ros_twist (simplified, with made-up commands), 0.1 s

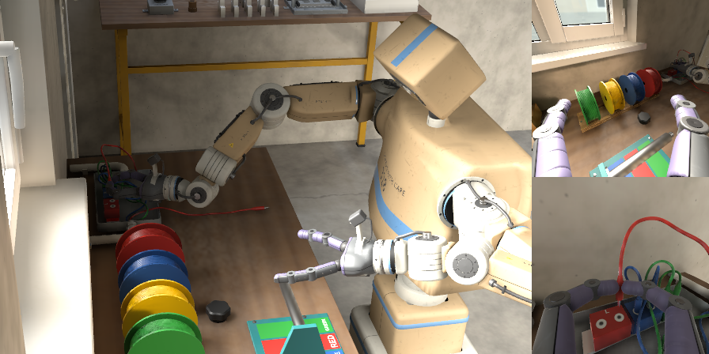R 716 -281 87, 91 -40 -6, -40 -92 0, 2, tips 0 -10 129, 0 9 130. L 409 310 248, 85 -48 -22, -49 -87 -1, 126, tips 0 75 146, 0 -74 147. Base. Camera 743 1488 1090, -20 -85 -49, -98 21 4

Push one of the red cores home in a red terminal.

right_twist: {linear: {x: 0.001, y: -0.001, z: -0.053}, angular: {x: 0.00, y: 0.00, z: 0.00}}
right_gripper: {position: 0.000}
right_thumb: {thumb_x: 0.000, thumb_y: 0.000, thumb_z: 0.000}
right_index: {index_x: 0.000, index_y: 0.000, index_z: 0.000}
left_twist: {linear: {x: 0.003, y: 0.001, z: -0.002}, angular: {x: 0.00, y: 0.00, z: 0.00}}
left_gripper: {position: 0.126}
left_thumb: {thumb_x: 0.000, thumb_y: 0.000, thumb_z: 0.000}
left_index: {index_x: 0.000, index_y: 0.000, index_z: 0.000}
cmd_vel: {linear: {x: 0.000, y: 0.000}, angular: {z: 0.00}}
